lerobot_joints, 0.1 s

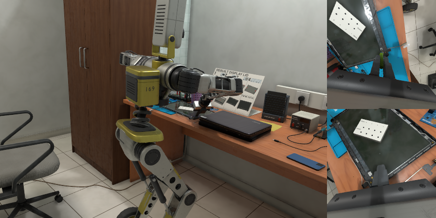R joints 82 -2 -111 77 -98 28 7, 427 200 772, 13 63 -77, 98 -21 -1, 0. L joints 44 92 -48 112 -91 87 92, 336 446 871, -1 3 -100, -95 32 2, 10. Torso joints 339. Base. Camera -632 -1185 1320, 48 83 -29, 87 -49 4
{"right_j1.pos": 81.7, "right_j2.pos": -2.5, "right_j3.pos": -111.4, "right_j4.pos": 76.9, "right_j5.pos": -97.7, "right_j6.pos": 28.2, "right_j7.pos": 6.9, "right_grip.pos": 0, "left_j1.pos": 43.7, "left_j2.pos": 92.3, "left_j3.pos": -47.6, "left_j4.pos": 111.6, "left_j5.pos": -91.2, "left_j6.pos": 87.0, "left_j7.pos": 91.7, "left_grip.pos": 9, "t1.pos": 339.1, "forward.pos": 0.0, "left.pos": 0.0, "turn_left.pos": 0.0}

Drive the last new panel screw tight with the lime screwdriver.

{"right_j1.pos": 81.5, "right_j2.pos": -2.6, "right_j3.pos": -111.5, "right_j4.pos": 76.5, "right_j5.pos": -97.5, "right_j6.pos": 28.3, "right_j7.pos": 6.6, "right_grip.pos": 0, "left_j1.pos": 43.0, "left_j2.pos": 92.3, "left_j3.pos": -47.0, "left_j4.pos": 111.4, "left_j5.pos": -91.0, "left_j6.pos": 86.8, "left_j7.pos": 121.8, "left_grip.pos": 0, "t1.pos": 339.0, "forward.pos": 0.0, "left.pos": 0.0, "turn_left.pos": 0.0}
